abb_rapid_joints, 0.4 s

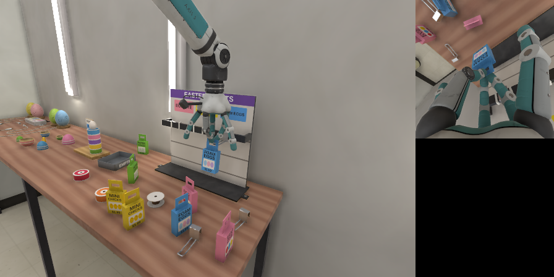R joints 6 39 86 0 52 -13, 674 -60 231, 4 0 -100, 99 13 4, 0, tips 0 -7 146, 89 -29 145, 6 6 148, -6 6 147, -89 -29 145. Torso joints 823. Base. Camera 176 -453 422, 73 61 -29, 65 -76 4
MoveAbsJ [5.8,39.5,86.2,0.5,52.2,-13.4], vmax, fine, tool0;
g_MoveTo 0.0;
Set_thumb [0.0,-6.7,145.6];
Set_index [89.0,-29.4,145.3];
Set_middle [5.8,5.9,148.0];
Set_ring [-6.0,6.1,147.2];
Set_little [-89.4,-28.9,145.0];
Set_torso [822.5];
Set_base [0.0,0.0,0.0];

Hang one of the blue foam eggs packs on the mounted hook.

MoveAbsJ [5.5,42.0,81.9,0.2,55.8,-12.5], vmax, fine, tool0;
g_MoveTo 0.3;
Set_thumb [0.0,4.4,138.6];
Set_index [88.9,-29.4,145.4];
Set_middle [-3.2,-4.1,140.0];
Set_ring [3.4,-4.3,138.3];
Set_little [-89.3,-28.7,145.0];
